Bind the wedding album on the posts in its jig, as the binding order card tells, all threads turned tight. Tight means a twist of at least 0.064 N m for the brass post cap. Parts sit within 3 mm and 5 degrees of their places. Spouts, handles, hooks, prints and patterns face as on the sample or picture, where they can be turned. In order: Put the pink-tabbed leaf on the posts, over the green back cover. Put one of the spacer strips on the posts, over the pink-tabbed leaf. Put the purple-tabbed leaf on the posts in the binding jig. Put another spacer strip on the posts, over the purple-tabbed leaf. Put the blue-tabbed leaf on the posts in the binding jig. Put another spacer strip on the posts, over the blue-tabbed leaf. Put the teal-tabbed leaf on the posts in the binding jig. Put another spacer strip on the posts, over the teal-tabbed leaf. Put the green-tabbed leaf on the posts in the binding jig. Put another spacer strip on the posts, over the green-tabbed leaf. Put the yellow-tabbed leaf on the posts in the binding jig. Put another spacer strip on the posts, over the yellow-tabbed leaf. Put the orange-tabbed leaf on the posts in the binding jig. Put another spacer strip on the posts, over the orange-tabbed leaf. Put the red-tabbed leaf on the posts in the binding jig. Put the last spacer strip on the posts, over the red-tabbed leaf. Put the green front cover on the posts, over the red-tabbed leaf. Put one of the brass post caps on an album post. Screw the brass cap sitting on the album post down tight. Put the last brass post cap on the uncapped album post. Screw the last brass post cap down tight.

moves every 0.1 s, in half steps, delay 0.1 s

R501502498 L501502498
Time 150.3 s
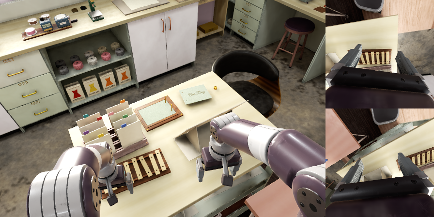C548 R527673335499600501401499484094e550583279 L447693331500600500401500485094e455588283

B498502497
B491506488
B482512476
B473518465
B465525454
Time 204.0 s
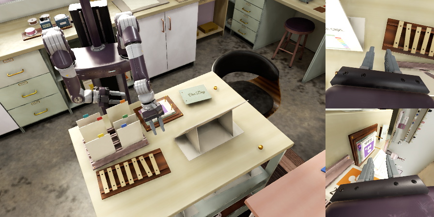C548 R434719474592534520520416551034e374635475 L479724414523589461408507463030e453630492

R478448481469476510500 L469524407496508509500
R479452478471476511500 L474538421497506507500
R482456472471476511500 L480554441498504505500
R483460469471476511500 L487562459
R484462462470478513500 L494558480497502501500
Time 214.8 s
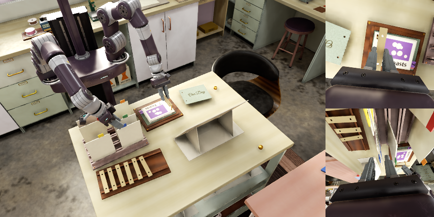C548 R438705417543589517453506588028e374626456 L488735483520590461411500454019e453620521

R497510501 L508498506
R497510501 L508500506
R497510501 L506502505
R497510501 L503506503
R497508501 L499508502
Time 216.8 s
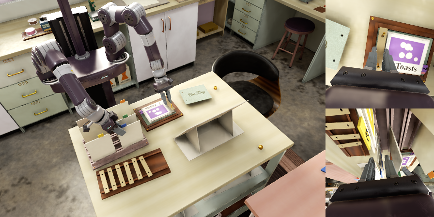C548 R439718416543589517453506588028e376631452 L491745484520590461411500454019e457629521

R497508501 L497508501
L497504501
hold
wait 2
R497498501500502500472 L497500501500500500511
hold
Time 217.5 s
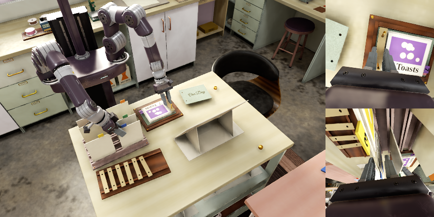C548 R439719416543589517453506588028e376632452 L491747484520590461411500454019e457631520

hold
hold
hold
hold
R497478501 L495480502
R497452503 L497458501
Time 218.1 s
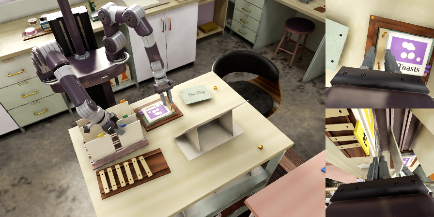C548 R439719416543589517454505589007e376632452 L491746484520590461411500454030e457631520

R496424505 L500430500
R494406508 L500420504
R495394511 L508430521499504502500
R497386512503502499500 L518452539499506502500
R497386516507506499500 L525484557
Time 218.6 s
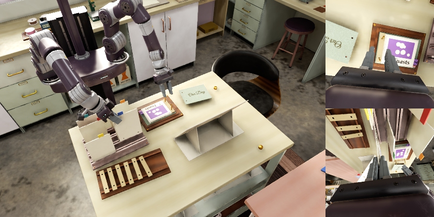C548 R438694418543589516455506589007e371621459 L493729488519590460410499456030e456615525

R497386523510508498500 L527506567500500500500
R496388533515514496500 L521516560502496501500
R496396542521518492500 L513514541
R498418549525522489500 L504508520
R500442550526526490500 L499502506
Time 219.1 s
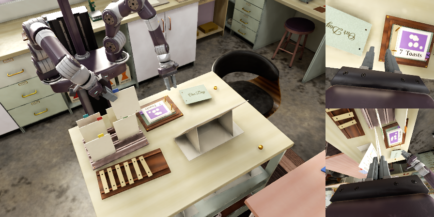C548 R438669426549584522465496594007e367614465 L498732499518590461411499455030e461616530

R500468550528526491500
R500486550528526491500
R500500548529526489500
R500508548528526491500
R499516546528526491500
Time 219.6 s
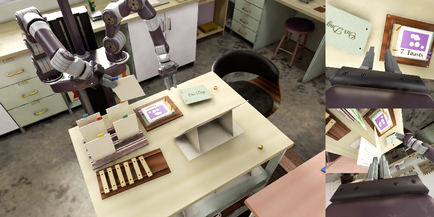C548 R439664438562573528487475596007e360607473 L498732500519590461411499455030e461616531

R499524546528526491500
R499530546528526491500
R501532547526526490500
R500532548526524490500
R502534549528524491500
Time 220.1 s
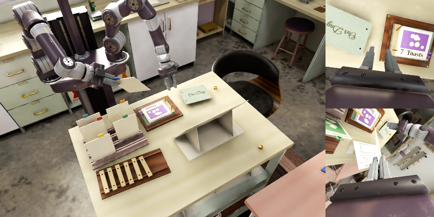C548 R440671450575560528506452587007e357604478 L498732499519590461411499455030e461616530

R502538549529524489500
R502540549529522489500
R501542551531522490500
R503546552532522488500
R506548551530522487500
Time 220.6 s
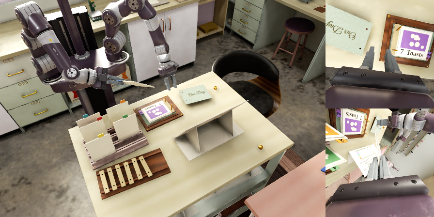C548 R442682463586545525517429569007e358605480 L498732500519590461411499455030e461616530

R507550547530520487500
R508554541532518488500
R510560531533520486500e568554469
R513564521531520485500e576568466
R517568512531520485500e581584466
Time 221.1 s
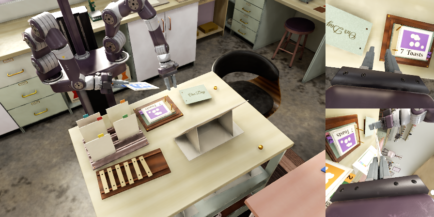C548 R445697473594527518518411543007e371614476 L498732500519590461411499455030e461616530

R518570504531518485500
R521572498531518483500
R520572496529518484500
R521572496528516486500
R522568499525514487500
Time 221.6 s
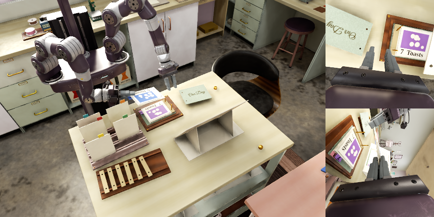C548 R451716473599511508510402515007e390639469 L498732499519590461411499455030e461616530

R523566502523514488500
R524554506514508493500
R520538509506504496500
R512518508
hold
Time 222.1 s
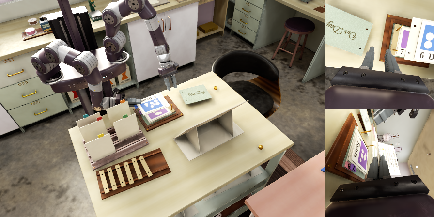C548 R457730474600503501503400502007e400660471 L498732500519590461411499455030e461616530

hold
hold
hold
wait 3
R520502509499500497500
R538508517499498493500
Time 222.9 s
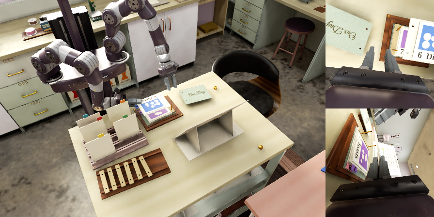C548 R457731474600503501503400502007e401661472 L498732500519590461411499455030e461616530

R531512518
R509510509
R497512503
R496514500
R498516499
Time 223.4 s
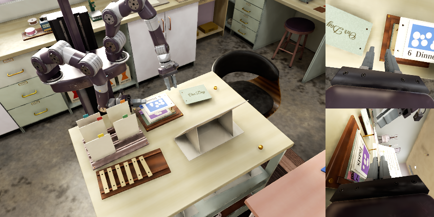C548 R463735477600500502500400502007e404666475 L498732499519590461411499455030e461616530

R498516499
R497512501
R497508503
R497506503499502502500
R499506502498500505500
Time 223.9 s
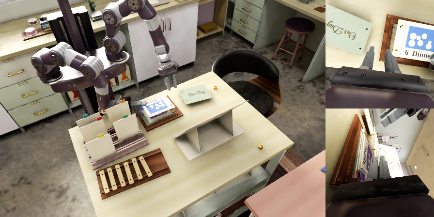C548 R463738477600500501500400502007e404669475 L498732500519590461411499455030e461616530

R499506502496500509500
R499506502492500512500
R499508502492500514500
R499506502493500515500
R497502501496500509500
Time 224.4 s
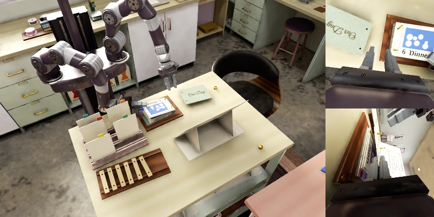C548 R463740477600510501510401507007e404667476 L498732500519590461411499455030e461616530

hold
hold
hold
R497498501500500500519 L492498479501500498500
R496498500 L487498455
R478498499 L482494428500500496500
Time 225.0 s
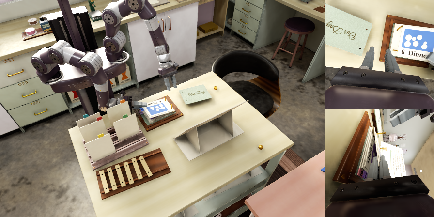C548 R463740477599513501513401508016e404665476 L498732498519590461411499455030e460616529

R461498500 L482490409501498494500
R447498501 L477488395501498492500
R441496500 L477488389501500492500
R439492499496496500500 L480486388500500491500
R444486499491494500500 L482484389500500491500
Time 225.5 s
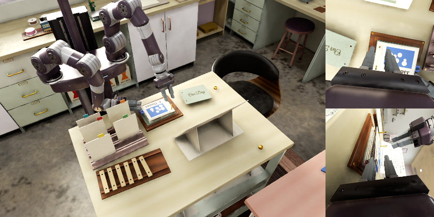C548 R453740477599513501513401508026e401665473 L493731474524590463411505454030e453618517

R450476495486490502500 L480486388500500491500
R454466490482486505500 L475488388
R457460489477482507500 L469488388500500496500
R458460490474480508500 L466490389
R460458491474478508500 L464494390
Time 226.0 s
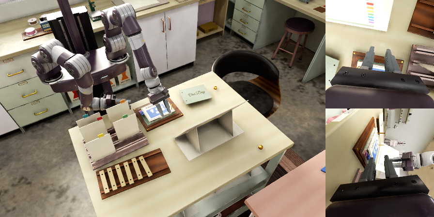C548 R441734475598518508516404523026e392656463 L487728445530589465412511453030e448622501

R460454491473478507500 L460496393497502501500
R459452488472478509500 L455498395497502503500
R460452487470476508500 L452500396495502506500
R458452486470476508500 L449504398497502507500
R458452481469476510500 L448508400496502509500
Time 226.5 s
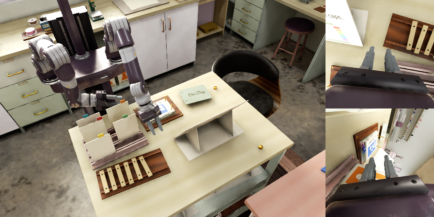C548 R430723472593529520516414549026e377637457 L476728417528589464412509454030e443628484

R457450479469476510500 L448514405496502509500
R458450477469476510500 L453522413497504507500
R457450474469476510500 L460534427495502506500
R455452469469474510500 L468544440496502505500
R456458467471474511500 L481546463497502503500
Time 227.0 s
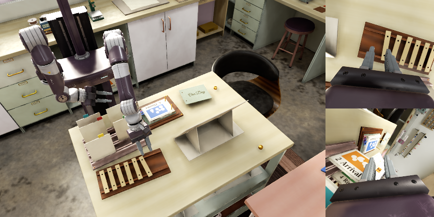C548 R418709465584546530510434575026e358615464 L463734392521590462411501455030e438647470

R457464463471476511500 L494540484
R461472465471476511500 L501524498
R462476463469476510500
R464482462470474508500
R466488463472474509500 L501498503
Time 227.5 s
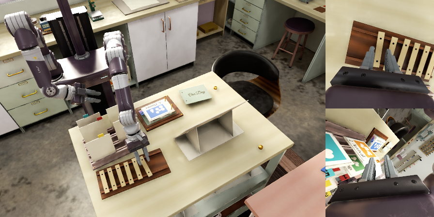C548 R407701456572561533497456590026e349607470 L461741388519590461410500456030e438652468

R467492461471476511500
R469492462469476510500
R469494462469476510500
R469496462471476511500
R471498463474478510500
